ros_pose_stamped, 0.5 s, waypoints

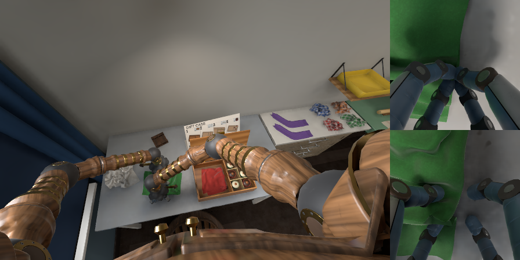R 371 167 18, 0 0 -100, -65 76 0, 52, tips 0 -35 178, 37 0 179, 0 37 179, -39 0 178. L 524 147 31, 0 0 -100, 76 65 0, 0, tips 0 9 180, 13 3 177, 0 -11 179, -11 -2 180. Base. Camera 107 -11 1126, 55 -11 -83, -19 -98 0
right_pose: {position: {x: 0.3708, y: 0.1666, z: 0.0181}, orientation: {x: -0.347, y: 0.938, z: 0.001, w: 0.001}}
right_gripper: {position: 0.0522}
right_thumb: {thumb_x: 0.0000, thumb_y: -0.0350, thumb_z: 0.1783}
right_index: {index_x: 0.0368, index_y: 0.0003, index_z: 0.1787}
right_middle: {middle_x: 0.0004, middle_y: 0.0368, middle_z: 0.1788}
right_ring: {ring_x: -0.0390, ring_y: 0.0005, ring_z: 0.1782}
left_pose: {position: {x: 0.5244, y: 0.1467, z: 0.0313}, orientation: {x: 0.421, y: 0.907, z: -0.002, w: 0.001}}
left_gripper: {position: 0.0004}
left_thumb: {thumb_x: 0.0000, thumb_y: 0.0087, thumb_z: 0.1797}
left_index: {index_x: 0.0126, index_y: 0.0026, index_z: 0.1771}
left_middle: {middle_x: -0.0004, middle_y: -0.0113, middle_z: 0.1785}
left_ring: {ring_x: -0.0112, ring_y: -0.0024, ring_z: 0.1800}
base: {forward: 0.0000, left: 0.0000, turn_left: 0.000}

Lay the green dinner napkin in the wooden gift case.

right_pose: {position: {x: 0.3740, y: 0.1657, z: 0.0164}, orientation: {x: -0.346, y: 0.938, z: 0.001, w: 0.000}}
right_gripper: {position: 0.0347}
right_thumb: {thumb_x: 0.0000, thumb_y: -0.0256, thumb_z: 0.1788}
right_index: {index_x: 0.0274, index_y: 0.0003, index_z: 0.1788}
right_middle: {middle_x: 0.0004, middle_y: 0.0274, middle_z: 0.1789}
right_ring: {ring_x: -0.0320, ring_y: -0.0001, ring_z: 0.1786}
left_gripper: {position: 0.0000}
left_thumb: {thumb_x: 0.0000, thumb_y: -0.0086, thumb_z: 0.1692}
left_index: {index_x: -0.0071, index_y: -0.0004, index_z: 0.1654}
left_middle: {middle_x: -0.0003, middle_y: 0.0105, middle_z: 0.1641}
left_ring: {ring_x: 0.0142, ring_y: -0.0001, ring_z: 0.1634}
base: {forward: -0.0001, left: 0.0001, turn_left: 0.000}
